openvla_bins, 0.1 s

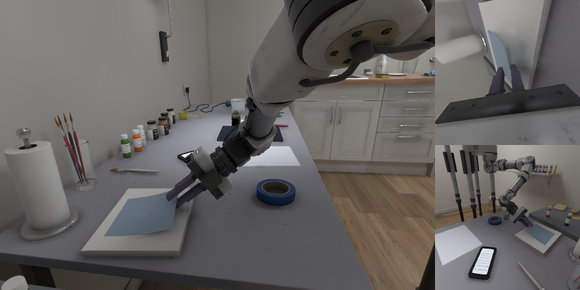R -95 121 560, -79 61 3, 57 73 38, 15. Camera 343, -4 -94 -33

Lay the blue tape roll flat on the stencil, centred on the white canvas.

134 128 129 128 128 128 36
